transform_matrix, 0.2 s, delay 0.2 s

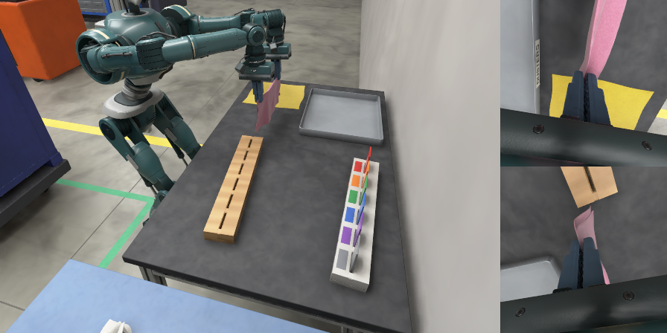R 569 -47 181, 10 1 -99, -99 -11 -10, 2. L 547 165 179, 12 1 -99, -99 -11 -12, 3. Base. Camera 983 -934 654, -36 70 -62, 89 45 0
right matrix: 0.108 -0.989 0.104 0.569 -0.994 -0.107 0.007 -0.047 0.004 -0.104 -0.995 0.181; gripper: 0.002
left matrix: 0.112 -0.987 0.116 0.547 -0.994 -0.112 0.009 0.165 0.004 -0.116 -0.993 0.179; gripper: 0.003
base: 0.000 0.000 0.000

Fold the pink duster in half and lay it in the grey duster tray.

right matrix: 0.005 -0.948 0.317 0.637 -1.000 -0.004 0.002 -0.079 0.000 -0.317 -0.948 0.180; gripper: 0.000
left matrix: 0.010 -0.943 0.331 0.637 -1.000 -0.008 0.006 0.134 -0.003 -0.331 -0.943 0.180; gripper: 0.006
